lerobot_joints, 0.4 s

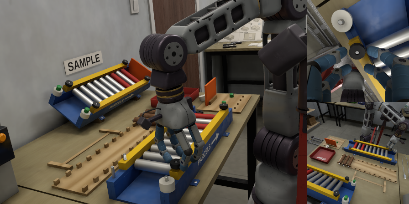R joints -59 -4 111 0 78 84, 480 308 90, -4 -8 -100, 91 -42 0, 34, tips 18 -26 147, 18 24 146, -18 19 145, -18 -20 145. Torso joints 59. Camera 205 887 434, 48 -83 -30, -88 -47 -10
{"j1.pos": -59.1, "j2.pos": -3.7, "j3.pos": 111.1, "j4.pos": -0.4, "j5.pos": 78.0, "j6.pos": 84.2, "grip.pos": 27, "thumb_x.pos": 18.2, "thumb_y.pos": -26.0, "thumb_z.pos": 146.7, "index_x.pos": 18.4, "index_y.pos": 24.1, "index_z.pos": 146.3, "middle_x.pos": -18.4, "middle_y.pos": 19.1, "middle_z.pos": 145.2, "ring_x.pos": -18.4, "ring_y.pos": -20.4, "ring_z.pos": 145.3, "t1.pos": 59.3}

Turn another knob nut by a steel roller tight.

{"j1.pos": -60.0, "j2.pos": -4.0, "j3.pos": 111.4, "j4.pos": -4.6, "j5.pos": 75.6, "j6.pos": 33.8, "grip.pos": 26, "thumb_x.pos": 18.2, "thumb_y.pos": -24.8, "thumb_z.pos": 146.7, "index_x.pos": 18.4, "index_y.pos": 24.8, "index_z.pos": 146.2, "middle_x.pos": -18.4, "middle_y.pos": 24.0, "middle_z.pos": 146.3, "ring_x.pos": -18.4, "ring_y.pos": -24.3, "ring_z.pos": 146.8, "t1.pos": 59.3}
